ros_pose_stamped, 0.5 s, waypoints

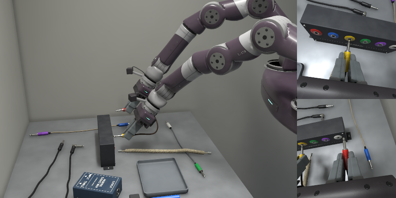R 640 -196 111, 57 18 -80, 29 -96 0, 13. L 619 -55 67, 61 18 -77, 29 -96 1, 13. Base. Camera 403 1055 653, 11 -92 -37, -99 -12 0
right_pose: {position: {x: 0.6398, y: -0.1960, z: 0.1114}, orientation: {x: -0.939, y: -0.141, z: -0.310, w: 0.047}}
right_gripper: {position: 0.0125}
left_pose: {position: {x: 0.6190, y: -0.0545, z: 0.0670}, orientation: {x: -0.930, y: -0.142, z: -0.336, w: 0.046}}
left_gripper: {position: 0.0126}
base: {forward: 0.0000, left: 0.0000, turn_left: 0.000}

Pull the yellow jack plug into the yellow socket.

right_pose: {position: {x: 0.6389, y: -0.1957, z: 0.1120}, orientation: {x: -0.939, y: -0.141, z: -0.309, w: 0.047}}
right_gripper: {position: 0.0000}
left_pose: {position: {x: 0.6481, y: -0.0458, z: 0.0677}, orientation: {x: -0.930, y: -0.142, z: -0.337, w: 0.045}}
left_gripper: {position: 0.0000}
base: {forward: -0.0002, left: 0.0000, turn_left: 0.000}
